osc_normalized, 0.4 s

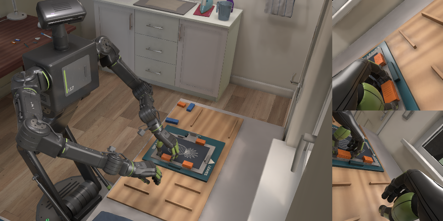R 573 -112 113, 17 25 -95, 53 79 30, 12, tips 15 33 124, 21 60 125, 4 60 125, -12 61 122, -28 62 109. L 517 99 49, 4 -3 -100, -99 -16 -3, 38, tips 14 -21 124, 21 -74 126, 4 -74 125, -12 -66 122, -28 -69 109. Base. Camera 1125 -958 1181, -41 70 -58, 84 54 5

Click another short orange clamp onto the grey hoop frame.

[0.000, 0.000, 0.000, 0.000, 0.000, 0.000, 0.75, 0.000, 0.000, 0.000, 0.000, 0.000, 0.000, 0.000, 0.000, 0.000, 0.000, 0.000, 0.000, 0.000, 0.000, 0.000, 0.037, -0.004, 0.100, -0.013, -0.047, 0.000, 0.52, 0.000, 0.000, 0.000, 0.000, 0.000, 0.000, 0.000, 0.000, 0.000, 0.000, 0.000, 0.000, 0.000, 0.000, 0.000, 0.000, 0.000, 0.000]
